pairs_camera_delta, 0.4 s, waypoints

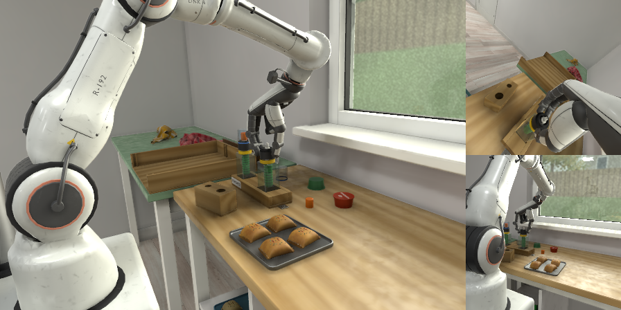R 98 -15 924, 6 97 23, -63 -14 76, 33, tips 17 39 176, 34 92 178, 8 94 178, -14 58 83, -30 57 75. Base. Camera 1192, -7 -97 -25

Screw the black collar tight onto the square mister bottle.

position x=+0 y=+0 z=-1 rotation rx=+2.9 ry=+32.5 rz=+7.4 grip=-16 thumb thumb_x=+11 thumb_y=+38 thumb_z=-13 index index_x=-3 index_y=-18 index_z=-6 middle middle_x=+0 middle_y=-19 middle_z=-8 ring ring_x=+0 ring_y=+2 ring_z=-3 little little_x=+0 little_y=+1 little_z=-3 | base forward=+0 left=+0 turn_left=+0.0
